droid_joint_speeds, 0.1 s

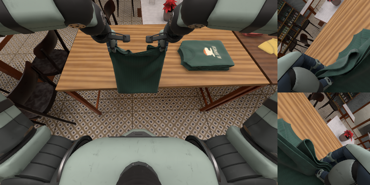R joints 148 23 59 112 62 -10 -6, 493 -101 1082, 0 -2 -100, 100 3 0, 0, tips 13 39 101, 19 49 106, 3 46 104, -10 42 103. L joints 148 25 62 113 66 -10 -4, 486 108 1086, 0 0 -100, -100 -2 0, 0, tips 14 -37 102, 19 -50 106, 3 -49 105, -10 -43 102. Torso joints 686. Base. Head 0 63. Camera 122 0 1398, 45 0 -89, 0 -100 0

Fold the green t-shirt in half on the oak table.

[-0.05, -0.02, -0.03, -0.09, -0.03, 0.00, -0.06, 1.00, 0.000, 0.000, 0.000, 0.000, 0.000, 0.000, 0.000, 0.000, 0.000, 0.000, 0.000, 0.000, -0.05, -0.03, -0.03, -0.09, -0.03, 0.01, -0.06, 1.00, 0.000, 0.000, 0.000, 0.000, 0.000, 0.000, 0.000, 0.000, 0.000, 0.000, 0.000, 0.000, 0.000, -0.005, 0.000, 0.00, 0.00, 0.00]
